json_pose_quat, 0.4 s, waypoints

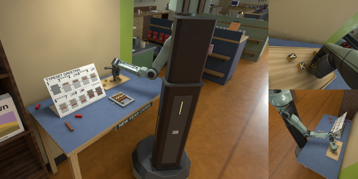R 468 446 29, 4 0 -100, 100 -5 4, 5, tips 19 39 148, 21 72 150, 8 52 86, -13 48 76. Base. Camera -1082 460 835, 85 -12 -51, -11 -99 4
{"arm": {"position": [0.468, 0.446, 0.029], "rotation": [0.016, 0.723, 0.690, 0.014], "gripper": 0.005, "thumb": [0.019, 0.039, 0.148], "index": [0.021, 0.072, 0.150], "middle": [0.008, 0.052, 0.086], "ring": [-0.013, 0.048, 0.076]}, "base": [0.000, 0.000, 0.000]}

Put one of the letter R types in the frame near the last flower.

{"arm": {"position": [0.464, 0.445, 0.061], "rotation": [0.016, 0.716, 0.698, 0.015], "gripper": 0.000, "thumb": [0.021, 0.052, 0.144], "index": [0.024, 0.058, 0.145], "middle": [0.008, 0.053, 0.080], "ring": [-0.013, 0.049, 0.071]}}
